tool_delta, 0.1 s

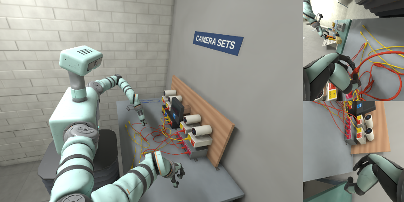R 151 586 359, 40 87 -28, 57 0 82, 11, tips 14 22 91, 15 56 92, 5 36 62. L -15 651 823, 41 90 12, -26 -1 97, 2, tips 15 -28 90, 19 -47 91, 6 -38 52. Base. Camera 779, 2 48 87, 100 -5 0

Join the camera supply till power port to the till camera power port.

R500500500500500500499t501501500i500500500m500501499 L479451499503501504498t502487493i499513491m500500500 B500500500
